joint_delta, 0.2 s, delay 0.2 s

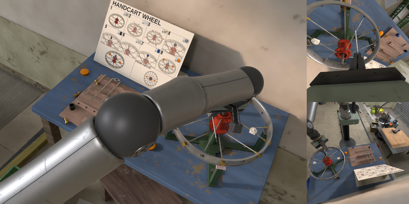R joints 41 48 21 67 5 60 -67, 661 -262 222, 26 25 -93, -61 79 4, 1. Torso joints 550. Camera 37 -334 916, 61 26 -75, 48 -87 9

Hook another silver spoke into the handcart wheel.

R541607520347498564382499
